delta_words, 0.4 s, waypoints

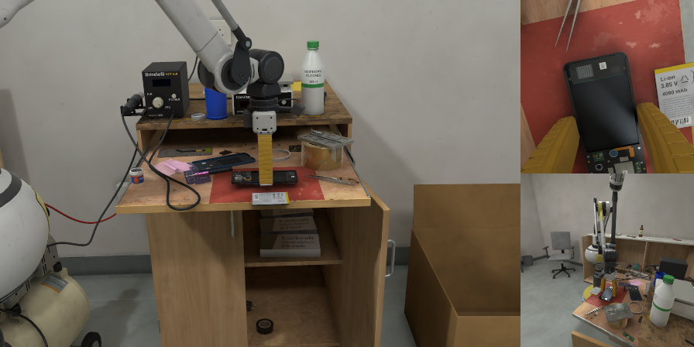R 1 444 1109, 0 100 0, 1 0 -100, 68. Camera 1212, -1 37 93, 100 3 0

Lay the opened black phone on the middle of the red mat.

R down 5 tipaway 0 close 4
